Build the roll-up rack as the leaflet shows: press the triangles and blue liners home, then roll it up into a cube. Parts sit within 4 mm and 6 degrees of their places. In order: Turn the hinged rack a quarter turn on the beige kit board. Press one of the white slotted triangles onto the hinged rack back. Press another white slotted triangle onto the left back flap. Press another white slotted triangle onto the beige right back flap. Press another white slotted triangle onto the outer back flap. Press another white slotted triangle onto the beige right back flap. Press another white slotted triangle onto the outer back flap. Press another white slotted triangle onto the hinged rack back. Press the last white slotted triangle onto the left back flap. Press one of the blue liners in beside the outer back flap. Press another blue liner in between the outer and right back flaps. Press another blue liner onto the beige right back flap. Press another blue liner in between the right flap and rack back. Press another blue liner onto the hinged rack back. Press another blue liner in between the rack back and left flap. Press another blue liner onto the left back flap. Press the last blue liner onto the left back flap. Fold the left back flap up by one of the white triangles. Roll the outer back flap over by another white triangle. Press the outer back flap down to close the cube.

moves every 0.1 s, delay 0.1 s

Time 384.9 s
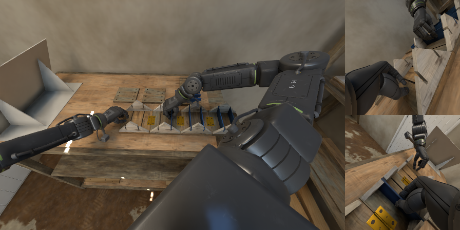C550 R499621348503600498400503493000t514532604i518542605m504541603r491540601l476541591e586551331 L445624349522591536452542423000t512470604i513451605m505463562r492466556l482467550e405555256 E456550

hold
Lt499512503
Lt499513502
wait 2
R500505499
R500501499t505539476i498479488m500492496r500498499 Lt500514502
Rt501515495i499492497m500497499r500499500
R499501499t500499500i500501500m501500500r500501500l500501500
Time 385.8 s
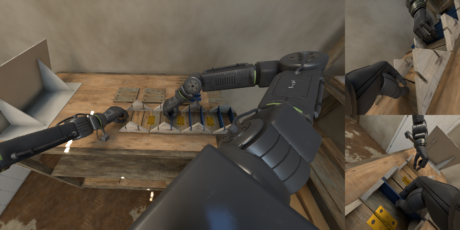C550 R500621348503600498400503493000t514532604i518542605m504541603r490540600l477540591e586551331 L446623349522591536452542423000t512469605i513451605m505463562r492466556l482467550e406555256 E456550

Rt500499500m501501500l500502500
Rt500499499i500502499m500502499r500502500l500503500
Rt500499499m500503499r500503500l500503500
Rt500496500i500508500m500506501r500508501l500507500
Rt499495500i500508500m500507502r500509501l500509500 Lt498514501
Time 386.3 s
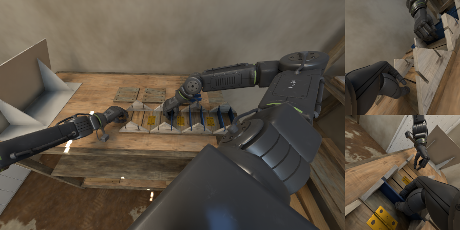C550 R500621348503600498400503493003t514528604i518544605m504543603r490543601l477543591e587551330 L446623349522591536452542423000t513470605i513451605m505463562r492466556l482467550e406554256 E456550

R500499499t499497500m499506502r499508501
Rt499500500i500503500m499504501l500507500
R500498499m499503501
R500491498
R500480499 Lt498513503
